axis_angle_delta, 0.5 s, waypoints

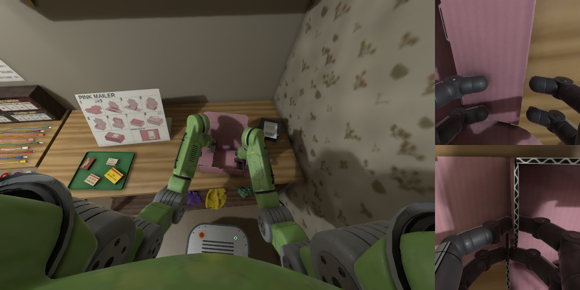R 491 -111 33, 11 0 -99, 1 100 0, 0, tips 19 0 141, 18 14 142, -18 7 140, -18 -7 140. L 529 107 73, 17 0 -98, 4 100 0, 39, tips 18 28 131, 18 -26 129, -18 -28 131, -18 28 131. Base. Camera 102 5 781, 54 4 -84, 7 -100 0

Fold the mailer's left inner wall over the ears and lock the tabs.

right position: -0.1 0.0 -0.2; rotation: -0.11 0.98 -0.15 0.3; thumb: 0.0 1.1 -0.8; index: 0.0 -1.8 -0.8; middle: 0.0 -1.1 -0.6; ring: 0.0 1.0 -0.5
left position: 0.0 -0.1 -3.7; rotation: -0.70 -0.65 -0.29 0.2; gripper: 4.2; thumb: 0.0 0.0 0.0; index: 0.0 -0.4 0.3; middle: 0.0 0.0 0.0; ring: 0.0 0.0 0.0
base: 0.0 0.0 0.0
